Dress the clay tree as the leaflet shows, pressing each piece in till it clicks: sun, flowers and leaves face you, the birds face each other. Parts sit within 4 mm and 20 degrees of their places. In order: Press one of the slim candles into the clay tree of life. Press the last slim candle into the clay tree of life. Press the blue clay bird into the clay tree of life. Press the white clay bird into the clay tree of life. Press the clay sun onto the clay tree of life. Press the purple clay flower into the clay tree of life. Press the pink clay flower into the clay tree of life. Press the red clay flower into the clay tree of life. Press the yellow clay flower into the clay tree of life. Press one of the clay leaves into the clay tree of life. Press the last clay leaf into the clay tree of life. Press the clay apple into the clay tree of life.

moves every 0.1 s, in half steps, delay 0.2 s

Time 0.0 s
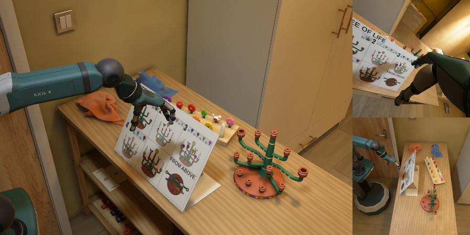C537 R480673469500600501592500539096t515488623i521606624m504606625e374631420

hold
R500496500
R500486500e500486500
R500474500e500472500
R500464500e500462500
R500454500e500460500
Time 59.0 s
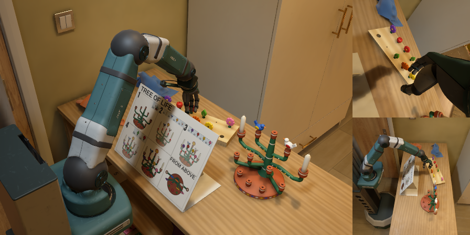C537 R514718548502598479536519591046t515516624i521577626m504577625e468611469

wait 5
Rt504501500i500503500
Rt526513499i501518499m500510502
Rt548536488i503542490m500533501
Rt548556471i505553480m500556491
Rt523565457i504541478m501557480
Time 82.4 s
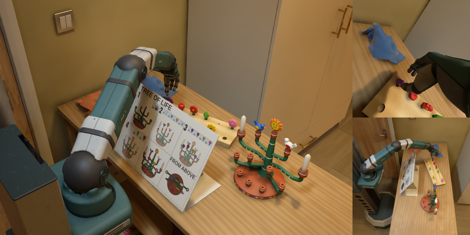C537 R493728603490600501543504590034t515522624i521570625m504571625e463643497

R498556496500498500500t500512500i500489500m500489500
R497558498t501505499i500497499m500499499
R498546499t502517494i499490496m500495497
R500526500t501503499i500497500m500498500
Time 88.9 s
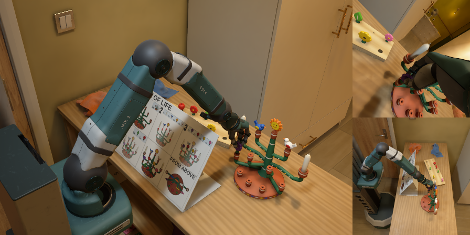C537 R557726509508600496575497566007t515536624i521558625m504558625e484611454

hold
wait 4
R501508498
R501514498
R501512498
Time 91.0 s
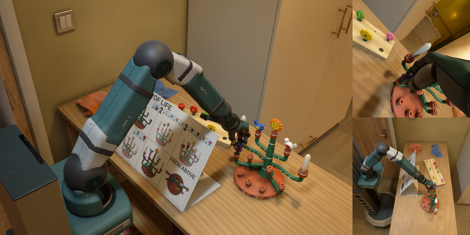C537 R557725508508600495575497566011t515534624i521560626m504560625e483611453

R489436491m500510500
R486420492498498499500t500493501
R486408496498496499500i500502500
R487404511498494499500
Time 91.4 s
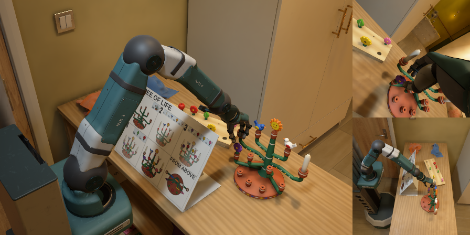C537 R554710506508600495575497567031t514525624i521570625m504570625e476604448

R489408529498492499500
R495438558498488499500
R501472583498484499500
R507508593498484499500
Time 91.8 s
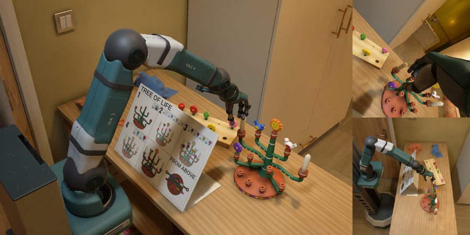C537 R552694515510599495569497572032t514524625i521570625m504570625e469600445

R509534592499486497500
R510550591499486497500
R511558586499488497500
R511564582499488497500
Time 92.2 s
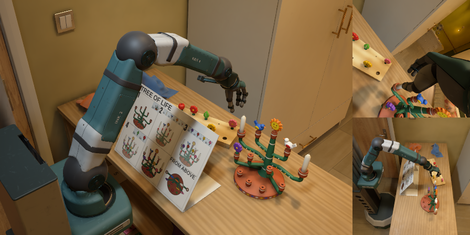C537 R555699532511599494562498578032t514524625i521570625m504570625e476608457

R510568579500490496500
R512570576502490497500
R512572573502492497500
R509566562501492498500
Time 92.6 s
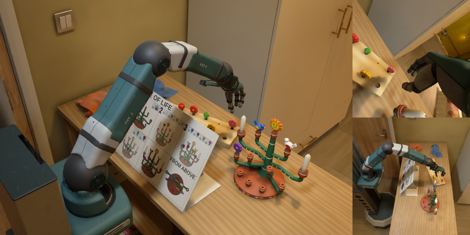C537 R558713549513599494555497583032t514524625i521570625m504570625e484621469

R508558549501494498500
R504544535
R503534525501498498500
R501518514
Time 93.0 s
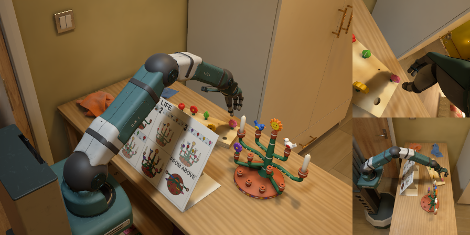C537 R560726560514599495552497585032t514524625i521570625m504570625e488634477

R500506504
hold
hold
R500532500t501508500i500495500m500495500
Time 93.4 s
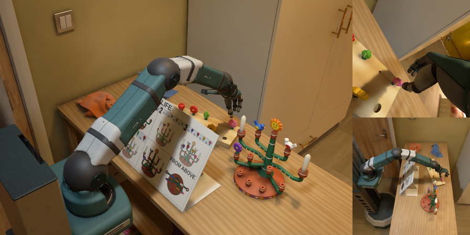C537 R560728561515599495551497586032t514524625i521570625m504570625e489636479

R500564500t501512500i500488500m500489500
R502568501t500506500m500489500
R502550501t500506500i500495500m500495500
R500528500501500498500t500504499i500498499
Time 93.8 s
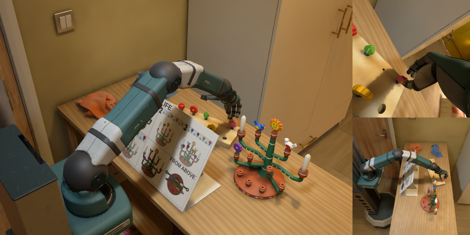C537 R560738562514599495551497586013t515533625i521561626m504561625e491641481

R500512500t501513496i499493498m500497499
R498506499t502520492i499488495m500494497
R500504500500498500500i499488496m500493497
R499504502495490492500i500488496
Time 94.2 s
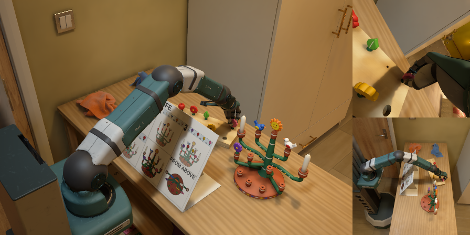C537 R560742561515599496551496586007t515537624i521558625m504559625e491643481

R497504501492480486500t502518493i500487495m501493497
R496504500492476483500t502519493
R496504500492478483500t501518493
R497504501496484488500i499489496
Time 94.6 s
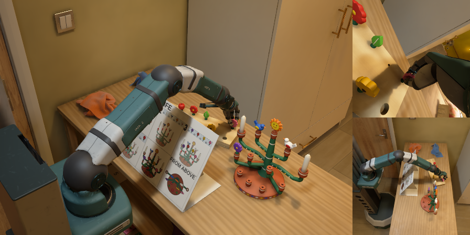C537 R560742562524597494540496591007t516536624i522557625m504559625e491643481

hold
Rt501517494i498490496
R501502498
R501500498t501515495i499491497
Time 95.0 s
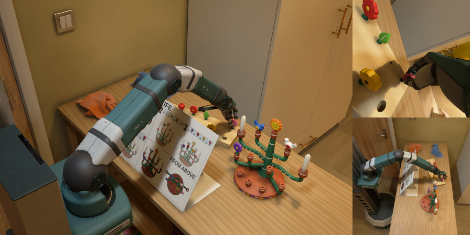C537 R560742562530595494534496594007t515536624i521557625m504559625e490642482

R501486498t501514495m500494497
R501466498t501513496i500492498m500495498
R500438500500500500500
R501420498
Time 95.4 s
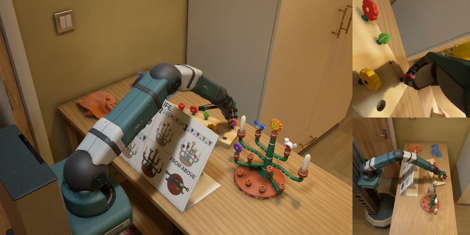C537 R560737562530595493534496594008t515536624i521557625m504559625e489640481

R500406496t501512496i499493497
R495400490
R481410465500502500500
R469426436
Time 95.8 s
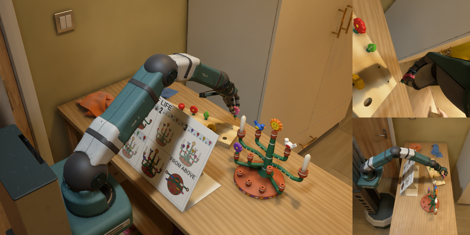C537 R559720561530595493534496594008t515536624i521558625m504559625e486629476

R461444418500504500500
R461456411502506501500
R463464407502508501500
R466468402503508499500
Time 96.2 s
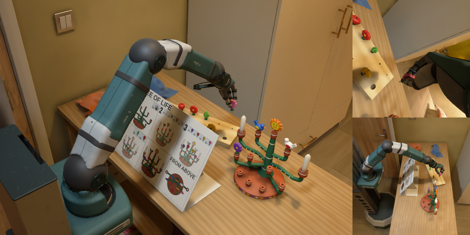C537 R551706545530595494537494593008t515536624i520558625m504559625e477612464

R474470397503510499500
R482474395502512501500
R495478394500516500500
R507482392500518500500
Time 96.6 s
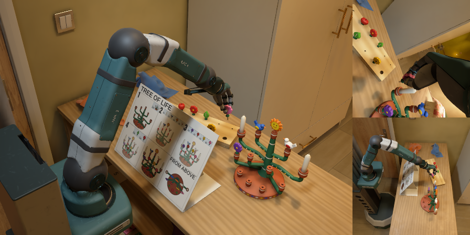C537 R544699521531595494545491589008t515536624i520558625m504559625e467601449

R522486394500520500500
R537490396501522498500
R553496401501524498500
R566502407501526498500
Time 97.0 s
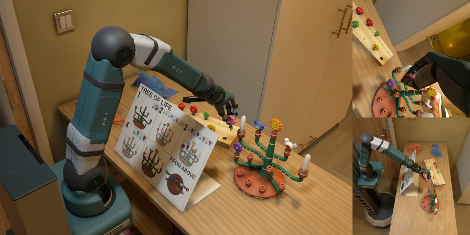C537 R549696500531595491557489581008t515536624i520558625m504559625e461596439

R579508417501524498500
R586512424502522497500
R591520431502522497500
R592528437501520498500
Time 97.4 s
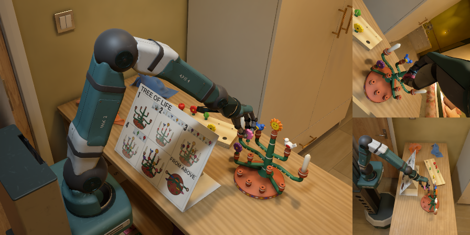C537 R563698485530595487569488572008t515536624i520558625m504559625e467597437

R593540444501516498500
R589550451500514496500
R573562460502512497500
R556568469501510498500
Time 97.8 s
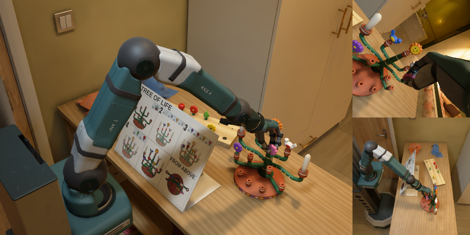C537 R581705474529594485577486562008t515536624i520558625m504559625e481604437

R536560480
R518550490499502497500
R508538495
R504528498
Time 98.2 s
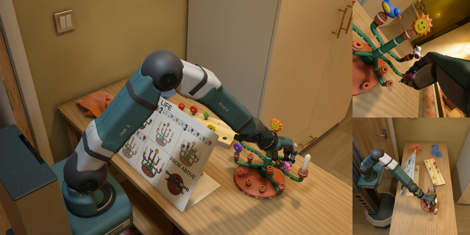C537 R589719469529594484580485559008t515536624i520558625m504559625e491611439

R501514498
hold
R500500500
Rt501511497i500493498
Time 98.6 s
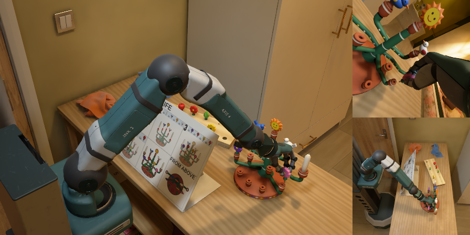C537 R590722469530594484580485558008t515536624i520558625m504559625e493613439

hold
hold
hold
R499500502
hold
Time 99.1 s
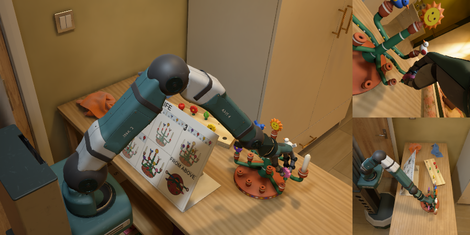C537 R590722469530594484580485558008t515535624i521557625m504559625e493613439

hold
hold
R496502502506506501500
R493506503511510502500
R495508504509506501500
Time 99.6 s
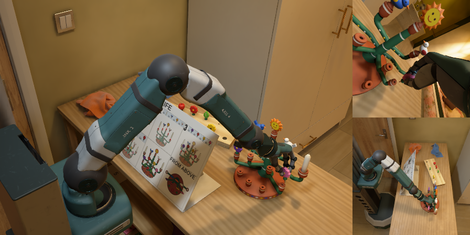C537 R590722469529594484580485558008t515535624i521557625m504559625e493613439

R499510502
R500516500
R501518498
R504516500495498504500
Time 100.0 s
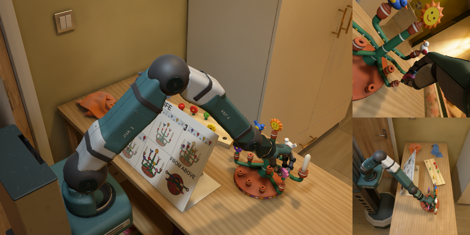C537 R589724470528595488582483554008t515535624i521557625m504559625e494614440

R507510500492496509500
R509508501490494508500
R507508500490494508500
R504504498494496506500
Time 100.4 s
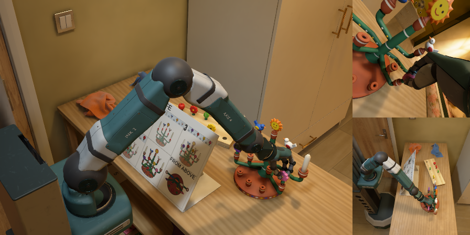C537 R590727470525596485582488556008t515535624i521557625m504559625e497616440

R501500498
hold
R500500500
hold
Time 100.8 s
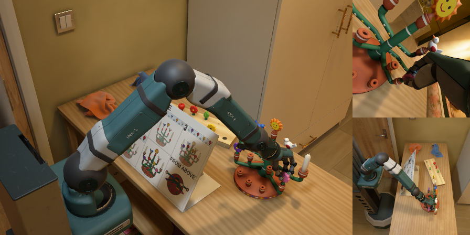C537 R590728470522596482581493559008t515535624i521557625m504559625e497617441

hold
R501500498
hold
hold
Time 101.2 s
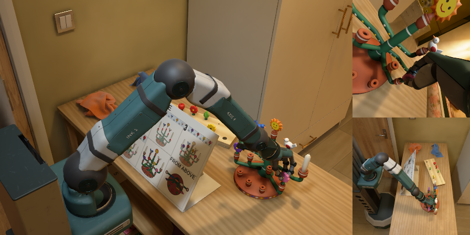C537 R590728470522596482581493559008t515535624i521557625m504559625e497617441

R501500498
hold
hold
R501508498
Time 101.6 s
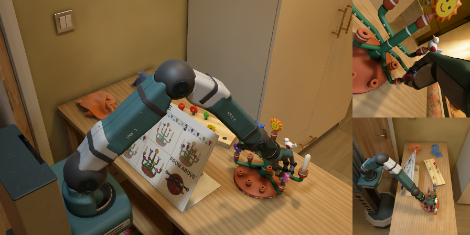C537 R590728470522596482581493558008t515535624i521557625m504559625e497617441

R501514498
R501514498
R500512500
hold
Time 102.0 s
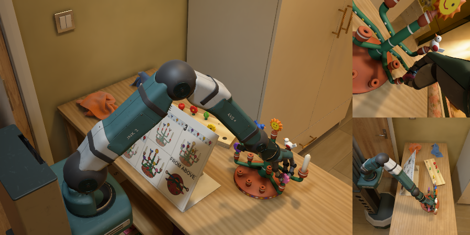C537 R590729470522596482581492558008t515535624i521557625m504559625e498618441

hold
R501500498t503512496i500495498m500495497
R501494498
R501494498
R500494500
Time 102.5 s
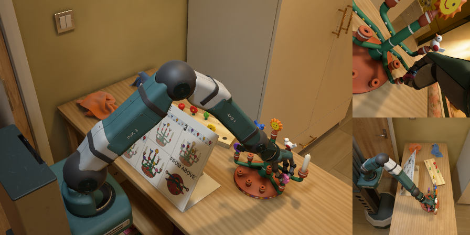C537 R590729469522596482581493558008t515535624i521557625m504559625e498618441

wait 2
Rt501506498i500497499m500497499
R500492500t500501500i500501500m500500501
R496482495t500498500i500502500m500502500
R491470492500502500500t500496500i500504500m500505500
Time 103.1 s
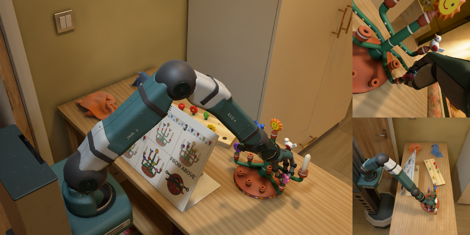C537 R590728470522596482581493559010t516534625i521558625m504560625e498618441

R481456489t500489499i500511500m500511499
R474440489501502503500t500490500i500512500m500512500
R464426497i500509500m500506500
R454420510501498505500i500502500m500501500
